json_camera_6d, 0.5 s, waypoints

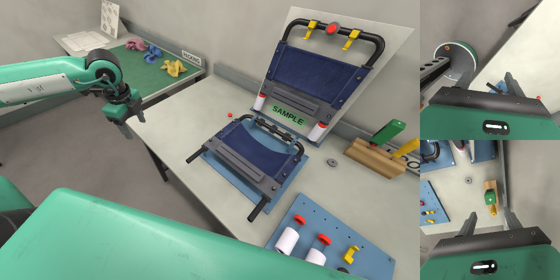R 709 -136 510, -1 63 77, 70 -54 46, 64. L -258 -44 551, 0 63 78, 27 -75 61, 72. Base. Head 15 51. Camera 1450, 0 -63 -78
{"right": {"position": [0.709, -0.136, 0.510], "rotation": [-0.711, -0.548, 0.440, 0.703, -0.545, 0.458], "gripper": 0.064}, "left": {"position": [-0.258, -0.044, 0.551], "rotation": [-0.963, -0.210, 0.166, 0.268, -0.748, 0.607], "gripper": 0.072}, "base": [0.000, 0.000, 0.000], "head": [0.262, 0.885]}

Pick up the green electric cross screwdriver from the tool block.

{"right": {"position": [0.712, -0.082, 0.579], "rotation": [-0.706, -0.555, 0.440, 0.708, -0.544, 0.450], "gripper": 0.064}, "left": {"position": [-0.257, -0.044, 0.550], "rotation": [-0.963, -0.210, 0.167, 0.268, -0.748, 0.607], "gripper": 0.072}, "base": [0.000, 0.000, 0.000], "head": [0.262, 0.885]}
